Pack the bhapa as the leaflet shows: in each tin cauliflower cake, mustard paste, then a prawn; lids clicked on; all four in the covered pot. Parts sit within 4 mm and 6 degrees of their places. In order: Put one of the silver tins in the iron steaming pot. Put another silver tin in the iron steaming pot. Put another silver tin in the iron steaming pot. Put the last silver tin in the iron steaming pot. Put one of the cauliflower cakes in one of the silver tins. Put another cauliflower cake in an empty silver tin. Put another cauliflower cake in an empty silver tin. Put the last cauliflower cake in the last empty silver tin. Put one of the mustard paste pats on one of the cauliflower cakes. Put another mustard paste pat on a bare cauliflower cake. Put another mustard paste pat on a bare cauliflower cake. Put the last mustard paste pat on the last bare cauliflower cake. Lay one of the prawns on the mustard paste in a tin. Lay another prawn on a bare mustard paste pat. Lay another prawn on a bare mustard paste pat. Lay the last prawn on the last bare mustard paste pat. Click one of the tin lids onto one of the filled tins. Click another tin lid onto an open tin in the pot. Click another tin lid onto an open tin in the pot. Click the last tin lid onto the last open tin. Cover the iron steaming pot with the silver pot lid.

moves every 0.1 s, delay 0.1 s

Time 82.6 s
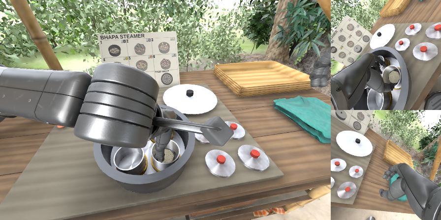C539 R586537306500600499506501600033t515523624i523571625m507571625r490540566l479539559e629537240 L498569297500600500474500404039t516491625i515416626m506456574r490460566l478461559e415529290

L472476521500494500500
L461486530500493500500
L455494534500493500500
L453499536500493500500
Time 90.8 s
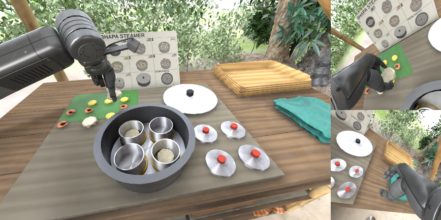C539 R586537306500600499506501600033t515523624i523571625m507571625r490540566l479539559e629537240 L455563344500600501533501406030t515487625i515426625m506456572r490459564l478461558e397537283

Re500501501 L550499468e530478510
L550499468e532468505
L548498468e533464501
L547499469e537470502
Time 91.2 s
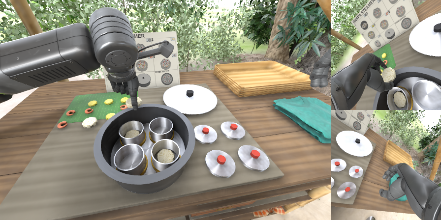C539 R586537306500600499506501600033t515523624i523571625m507571625r490540566l479539559e629538240 L475563332500600501533501406030t515486625i515426625m506456572r490459564l478461558e408529287

L543499473m500500499l501500499e536473500
L533499479e530476497
L521498485499500499500e520484497
L509498492
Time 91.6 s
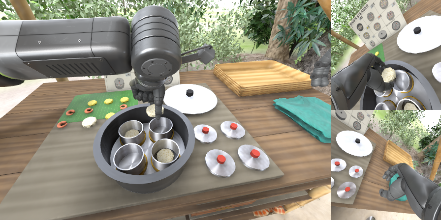C539 R586537306500600499506501600033t515523624i523571625m507571625r490540566l479539559e629538240 L492563321499600501533501406030t515486625i515426625m506456571r491459564l479461557e422517286

L502499497
hold
hold
hold
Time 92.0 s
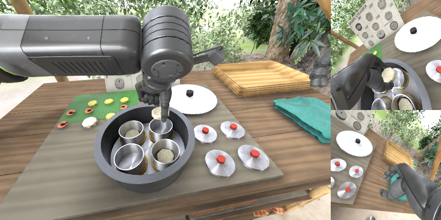C539 R586537306500600499506501600033t515523624i523571625m507571625r490540566l479539559e629538240 L495563320500600500533500406030t515486625i515426625m506456571r491459563l479461557e424515286

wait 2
L498499499
hold
L498499499
L498499499
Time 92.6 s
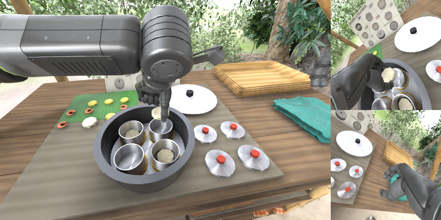C539 R586537306500600499506501600033t515523624i523571625m507571625r490540566l479539559e629538240 L495563319500600500533500406030t515486625i515426625m506456571r491459563l479461557e424515286

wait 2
L499513499
L499525500
L499529500
L499522499
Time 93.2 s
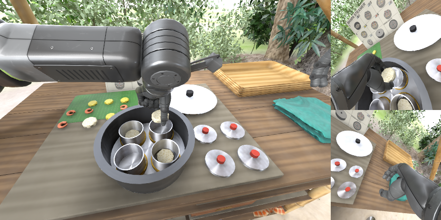C539 R586537306500600499506501600033t515523624i523571625m507571625r490540566l479539559e629538240 L495568320500600500533500406030t515486625i515426625m506456571r491459563l479461557e424518288

L498512498
hold
hold
hold
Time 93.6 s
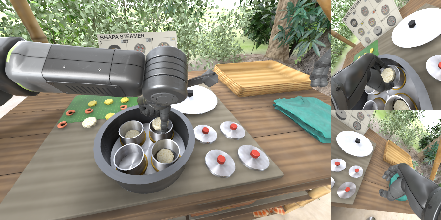C539 R586537306500600499506501600033t515523624i523571625m507571625r490540566l479539559e629538240 L495574319500600500533500406030t515486625i515426625m506456571r491459563l479461557e424520289

hold
Lt500499500i500501500
Lt500501500i500501500
Li500499500
Lt500502500i500498500
Lt500502500i500497500
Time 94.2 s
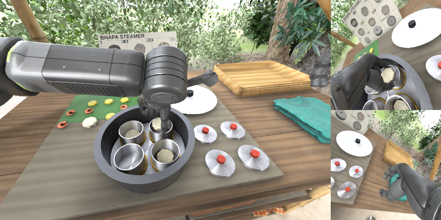C539 R586537306500600499506501600033t515523624i523571625m507571625r490540566l479539559e629538240 L495574320500600500533500406032t515488625i515425626m506456571r491459563l479461557e424520289

Lt500503500i500496500
Lt500504500i500493500m500500502r500500501l500500501
Lt500501500r500500502l500500502
Lm500500502
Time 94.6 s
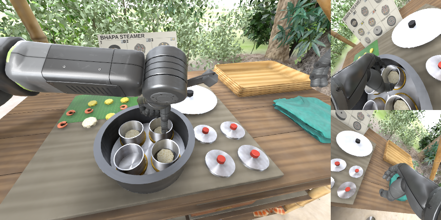C539 R586537306500600499506501600033t515523624i523571625m507571625r490540566l479539559e629538240 L495574320500600500533500406038t515491625i515419626m506457572r491459564l479461558e424520289

hold
Lm500500501
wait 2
L499486499500498500500i500499500
L496474500500494500500
L487469502501489500500e499480488
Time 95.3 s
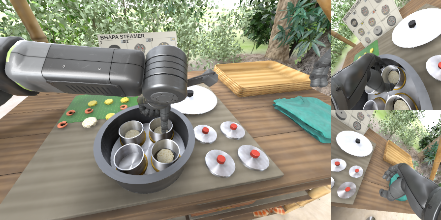C539 R586537306500600499506501600033t515523624i523571625m507571625r490540566l479539559e629538240 L495573319500600500534500406038t515490625i515417625m506457574r491459565l479461559e424520289

L475475505500486500500e493478484
L463484508500483500500e484482483
L455493511500481500500e481485483
L451499512500480500500e479491485
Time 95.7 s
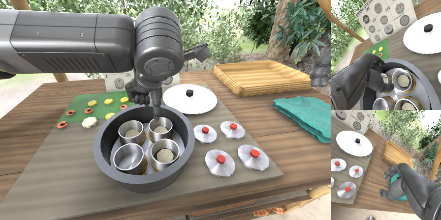C539 R586537306500600499506501600033t515523624i523571625m507571625r490540566l479539559e629538240 L484563322500600500553500415039t515490625i515416625m506457574r491459565l479461559e419511282

L451499512500481500500e479496487
L451500511500481501500e482495487
L451499511500481501500e483495487
L451498511500480501500e483499490
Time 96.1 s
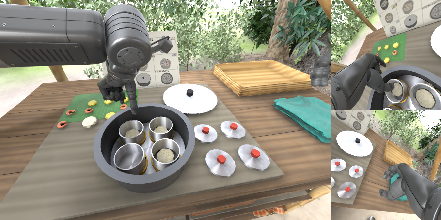C539 R586537306500600499506501600033t515523624i523571625m507571625r490540566l479539559e629538240 L467563327500600500571500430039t515490625i515416625m506457574r491459565l479461559e412509277

L451500511500480500500e482506494
L452504511501480500500e483508496
L454509511501481501500e485510498
L456516510500481501500e487513501
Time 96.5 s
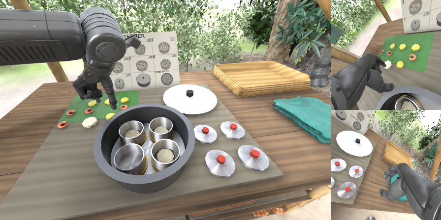C539 R586537306500600499506501600033t515523624i523571625m507571625r490540566l479539559e629538240 L448563332500600500588500452039t515490625i515416625m506457574r491459565l479461559e405511274

L459522510500481501500e489514503
L460526509500481500500e490515504
L463527508500482500500
L474526505500487500500
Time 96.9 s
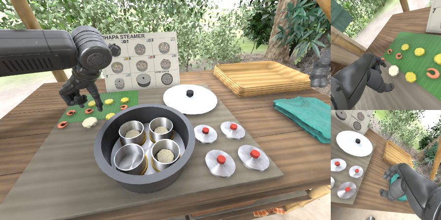C539 R586537306500600499506501600033t515523624i523571625m507571625r490540566l479539559e629538240 L430573336500600500598500479039t515490625i515416625m506457574r491459565l479461559e399518275

L486522503500492501500
L495513500
hold
L500499499501500500500
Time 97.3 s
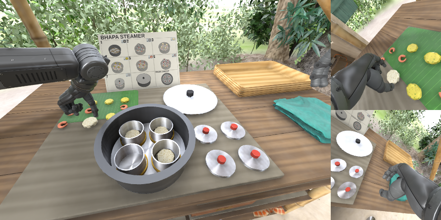C539 R586537306500600499506501600033t515523624i523571625m507571625r490540566l479539559e629538240 L425581338499600499599501489039t515490625i515416625m506457574r491459565l479461559e399521277

hold
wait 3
L500499499
L501499499
hold
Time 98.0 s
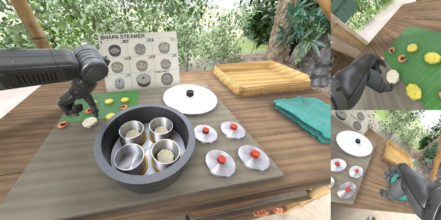C539 R586537306500600499506501600033t515523624i523571625m507571625r490540566l479539559e629538240 L425581338499600500599501489039t515490625i515416625m506457574r491459565l479461559e399521277

hold
hold
L498511498
L498521497500499499500
L498525497
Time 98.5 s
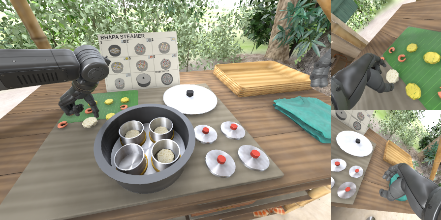C539 R586537306500600499506501600033t515523624i523571625m507571625r490540566l479539559e629538240 L425582338499600500599501489039t515490625i515416625m506457574r491459565l479461559e398521277

L499518498
L499509499
hold
L500500499
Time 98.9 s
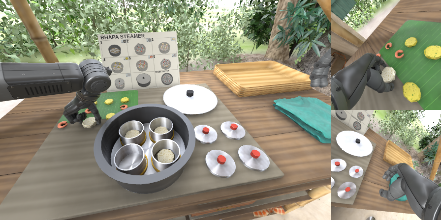C539 R586537306500600499506501600033t515523624i523571625m507571625r490540566l479539559e629538240 L425590337500600500600500490039t515490625i515416625m506457574r491459565l479461559e397525278

Le503496500
Li500499500
Lt500501499
hold
